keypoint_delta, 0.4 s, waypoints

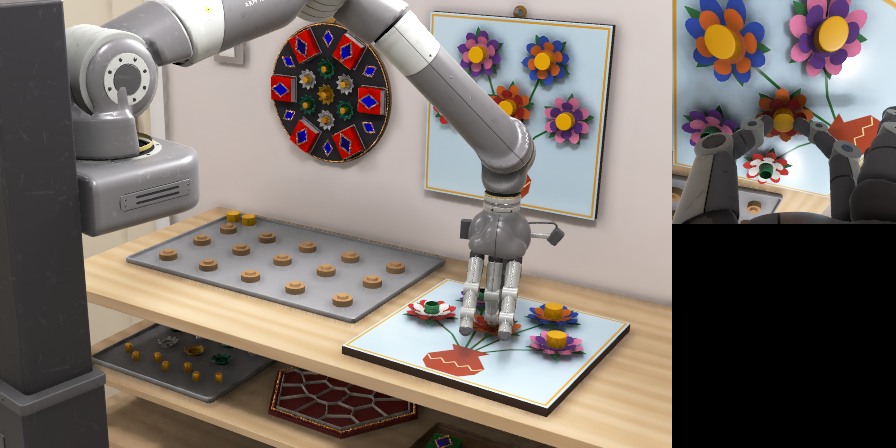R 271 671 1531, -1 100 -3, -28 -3 -96, 26, tips 0 -26 175, 30 124 157, 0 23 178, -30 124 157. Base. Camera 1527, 0 32 95, 100 -1 0

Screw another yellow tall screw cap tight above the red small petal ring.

R500501500494500479506501521t500525490i500487510m500464482r500487510 B500500500
